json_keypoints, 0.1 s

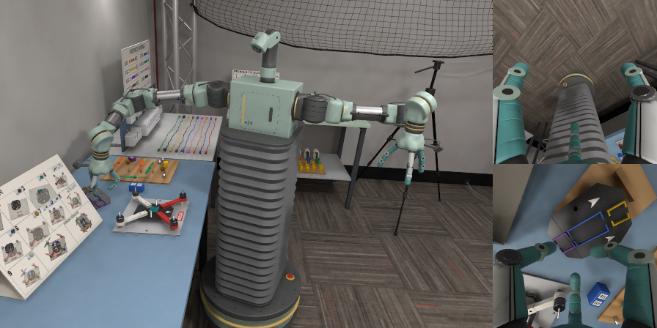R 439 -556 67, 0 -12 -99, -97 -23 3, 56, tips 0 -40 144, 30 17 137, -29 17 137. L 204 578 304, 0 0 -100, 99 15 0, 142, tips 0 82 147, 71 -41 147, -71 -41 147. Base. Camera 1485 420 810, -87 -29 -41, -34 94 6
{"right": {"points": [439.3, -541.6, 186.4, 476.5, -547.6, 66.3, 402.2, -564.9, 68.3], "thumb": [0.0, -40.1, 143.6], "index": [29.8, 17.1, 136.7], "middle": [-29.3, 17.3, 136.7]}, "left": {"points": [204.1, 578.1, 424.3, 284.4, 590.5, 304.5, 124.2, 566.0, 304.2], "thumb": [0.0, 82.0, 146.6], "index": [71.1, -41.0, 146.5], "middle": [-71.1, -41.0, 146.5]}, "base": [0.0, 0.0, 0.000]}

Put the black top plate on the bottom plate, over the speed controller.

{"right": {"points": [438.6, -559.6, 179.6, 474.2, -570.2, 60.0, 404.3, -586.9, 62.3], "thumb": [0.0, -35.1, 139.6], "index": [27.8, 16.1, 135.7], "middle": [-27.3, 15.3, 135.7]}, "left": {"points": [204.2, 578.3, 424.3, 284.4, 590.6, 304.4, 124.2, 566.1, 304.2]}, "base": [0.0, -0.1, 0.000]}
